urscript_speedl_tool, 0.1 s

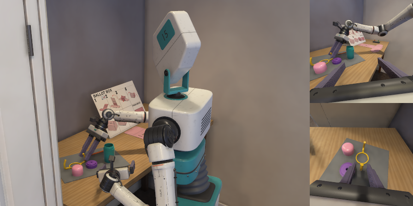R -361 869 1578, -46 78 -42, -68 0 74, 43. L -155 811 1391, 5 25 97, 99 -17 -1, 128. Base. Camera 913, 1 33 94, 100 -2 0

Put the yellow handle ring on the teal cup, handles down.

speedl(in_tool([0.004, -0.003, -0.003, 0.00, 0.00, 0.00]), a=5) # right
rq_move(249) # right
speedl(in_tool([0.000, 0.000, 0.000, 0.00, 0.00, 0.00]), a=5) # left
rq_move(0) # left
set_base([0.000, 0.000, 0.00])
